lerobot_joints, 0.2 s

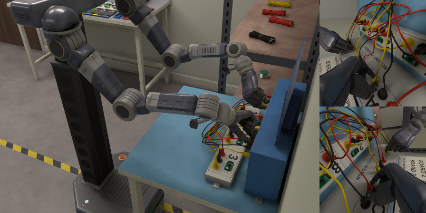R joints -1 52 3 50 36 -69 -113, 720 -108 138, 67 -4 -74, -4 100 -9, 9, tips 15 30 124, 15 64 126, 7 43 74, -10 41 66, -22 40 59. L joints 0 46 -5 59 32 -64 -115, 717 112 138, 78 13 -61, 4 96 26, 1, tips 15 -38 121, 16 -62 125, 6 -45 63, -10 -43 56, -22 -41 51. Torso joints 613. Base. Camera 850 -964 896, -39 70 -59, 89 45 -5
{"right_j1.pos": -0.9, "right_j2.pos": 51.7, "right_j3.pos": 2.6, "right_j4.pos": 50.2, "right_j5.pos": 36.4, "right_j6.pos": -68.8, "right_j7.pos": -113.2, "right_grip.pos": 9, "right_thumb_x.pos": 14.9, "right_thumb_y.pos": 29.8, "right_thumb_z.pos": 124.3, "right_index_x.pos": 15.5, "right_index_y.pos": 63.7, "right_index_z.pos": 125.7, "right_middle_x.pos": 6.6, "right_middle_y.pos": 43.5, "right_middle_z.pos": 73.6, "right_ring_x.pos": -9.7, "right_ring_y.pos": 40.7, "right_ring_z.pos": 66.2, "right_little_x.pos": -21.9, "right_little_y.pos": 39.8, "right_little_z.pos": 58.8, "left_j1.pos": 0.0, "left_j2.pos": 46.2, "left_j3.pos": -4.6, "left_j4.pos": 58.9, "left_j5.pos": 31.9, "left_j6.pos": -63.8, "left_j7.pos": -115.3, "left_grip.pos": 1, "left_thumb_x.pos": 14.6, "left_thumb_y.pos": -37.5, "left_thumb_z.pos": 121.4, "left_index_x.pos": 15.7, "left_index_y.pos": -62.2, "left_index_z.pos": 125.2, "left_middle_x.pos": 6.3, "left_middle_y.pos": -44.6, "left_middle_z.pos": 62.5, "left_ring_x.pos": -10.3, "left_ring_y.pos": -42.9, "left_ring_z.pos": 55.9, "left_little_x.pos": -22.0, "left_little_y.pos": -41.3, "left_little_z.pos": 50.8, "t1.pos": 612.8, "forward.pos": 0.0, "left.pos": 0.0, "turn_left.pos": 0.0}

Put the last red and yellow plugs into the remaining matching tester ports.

{"right_j1.pos": -1.0, "right_j2.pos": 49.9, "right_j3.pos": 2.5, "right_j4.pos": 55.7, "right_j5.pos": 35.6, "right_j6.pos": -71.5, "right_j7.pos": -110.2, "right_grip.pos": 10, "right_thumb_x.pos": 14.8, "right_thumb_y.pos": 29.8, "right_thumb_z.pos": 124.3, "right_index_x.pos": 15.4, "right_index_y.pos": 63.5, "right_index_z.pos": 125.7, "right_middle_x.pos": 6.5, "right_middle_y.pos": 43.6, "right_middle_z.pos": 73.6, "right_ring_x.pos": -9.7, "right_ring_y.pos": 40.7, "right_ring_z.pos": 66.4, "right_little_x.pos": -21.3, "right_little_y.pos": 39.3, "right_little_z.pos": 59.2, "left_j1.pos": 0.0, "left_j2.pos": 44.0, "left_j3.pos": -4.8, "left_j4.pos": 64.9, "left_j5.pos": 30.8, "left_j6.pos": -66.6, "left_j7.pos": -112.4, "left_grip.pos": 1, "left_thumb_x.pos": 14.6, "left_thumb_y.pos": -40.7, "left_thumb_z.pos": 120.6, "left_index_x.pos": 15.7, "left_index_y.pos": -61.2, "left_index_z.pos": 124.7, "left_middle_x.pos": 6.3, "left_middle_y.pos": -44.7, "left_middle_z.pos": 62.6, "left_ring_x.pos": -10.4, "left_ring_y.pos": -43.2, "left_ring_z.pos": 56.5, "left_little_x.pos": -21.6, "left_little_y.pos": -41.3, "left_little_z.pos": 50.7, "t1.pos": 612.8, "forward.pos": 0.0, "left.pos": 0.0, "turn_left.pos": 0.0}
